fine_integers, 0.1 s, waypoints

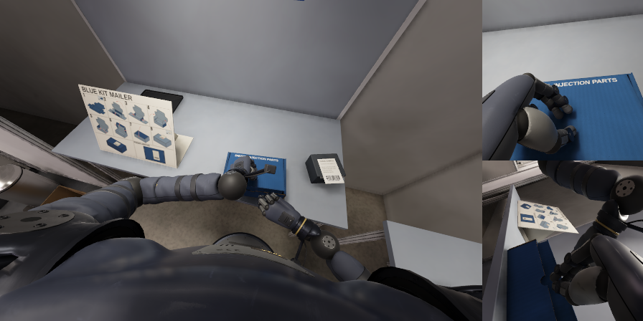R 303 -36 103, 67 44 -60, -1 81 59, 0, tips 15 41 124, 24 50 125, 6 50 125, -10 40 61, -21 39 55. L 399 7 114, 14 -38 -91, -94 -35 0, 17, tips 16 -31 124, 24 -63 126, 6 -64 125, -10 -40 66, -21 -39 60. Base. Camera 117 11 668, 51 8 -86, 16 -99 0
30269,-3562,10302,2776,23124,7545,0,1511,4136,12429,2391,5010,12536,579,5006,12520,-956,4009,6089,-2094,3945,5518,39851,716,11438,23501,-16287,5017,1725,1599,-3105,12435,2394,-6299,12580,618,-6362,12490,-995,-3996,6615,-2141,-3885,6003,0,0,0

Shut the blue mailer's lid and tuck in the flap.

29696,-10414,10411,2922,23075,7522,25,1526,4427,12332,2355,4896,12490,589,4806,12420,-964,4069,6034,-2079,4035,5529,39239,647,9614,23378,-16502,5043,2058,1448,-2677,12514,2392,-6385,12582,620,-6369,12487,-1003,-4007,6568,-2158,-3940,5893,-9,1,11
